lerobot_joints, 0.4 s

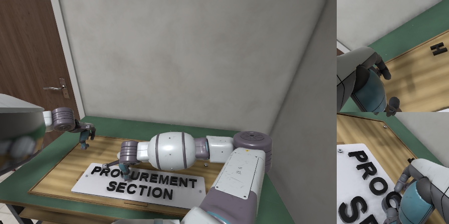R joints 105 43 -102 127 42 -66 75, 592 -19 39, -1 0 -100, 93 37 -1, 25, tips 25 27 133, 25 89 135, 9 55 79. L joints 108 55 -93 115 53 -69 68, 723 205 116, -1 0 -100, -100 -1 1, 28, tips 24 -24 133, 25 -91 135, 9 -54 92. Torso joints 498. Base. Camera 28 -204 689, 89 -4 -46, -2 -100 5
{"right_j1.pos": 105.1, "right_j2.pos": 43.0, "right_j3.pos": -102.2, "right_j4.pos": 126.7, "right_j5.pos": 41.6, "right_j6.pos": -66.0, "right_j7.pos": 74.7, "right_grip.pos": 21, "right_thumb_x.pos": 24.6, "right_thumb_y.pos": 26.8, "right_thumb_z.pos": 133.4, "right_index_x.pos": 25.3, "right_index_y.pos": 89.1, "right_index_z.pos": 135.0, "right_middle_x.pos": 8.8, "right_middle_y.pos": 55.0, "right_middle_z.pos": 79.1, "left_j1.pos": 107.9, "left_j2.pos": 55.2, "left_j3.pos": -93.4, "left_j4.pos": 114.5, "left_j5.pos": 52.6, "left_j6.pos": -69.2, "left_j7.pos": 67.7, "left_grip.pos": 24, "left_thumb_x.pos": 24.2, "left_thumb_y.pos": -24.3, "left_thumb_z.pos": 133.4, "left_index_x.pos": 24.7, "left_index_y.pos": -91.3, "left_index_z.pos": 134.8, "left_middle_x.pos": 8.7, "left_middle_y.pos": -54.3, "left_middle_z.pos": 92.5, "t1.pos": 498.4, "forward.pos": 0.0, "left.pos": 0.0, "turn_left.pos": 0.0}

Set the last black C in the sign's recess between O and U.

{"right_j1.pos": 105.0, "right_j2.pos": 43.0, "right_j3.pos": -102.6, "right_j4.pos": 126.7, "right_j5.pos": 40.4, "right_j6.pos": -65.6, "right_j7.pos": 75.0, "right_grip.pos": 8, "right_thumb_x.pos": 25.0, "right_thumb_y.pos": 32.7, "right_thumb_z.pos": 131.4, "right_index_x.pos": 26.2, "right_index_y.pos": 83.8, "right_index_z.pos": 133.4, "right_middle_x.pos": 8.8, "right_middle_y.pos": 55.0, "right_middle_z.pos": 79.0, "left_j1.pos": 108.2, "left_j2.pos": 55.4, "left_j3.pos": -93.2, "left_j4.pos": 114.7, "left_j5.pos": 52.7, "left_j6.pos": -69.3, "left_j7.pos": 67.6, "left_grip.pos": 24, "left_thumb_x.pos": 24.3, "left_thumb_y.pos": -24.7, "left_thumb_z.pos": 133.5, "left_index_x.pos": 24.7, "left_index_y.pos": -91.4, "left_index_z.pos": 134.7, "left_middle_x.pos": 8.8, "left_middle_y.pos": -54.4, "left_middle_z.pos": 92.1, "t1.pos": 496.8, "forward.pos": -0.1, "left.pos": -0.1, "turn_left.pos": 0.0}
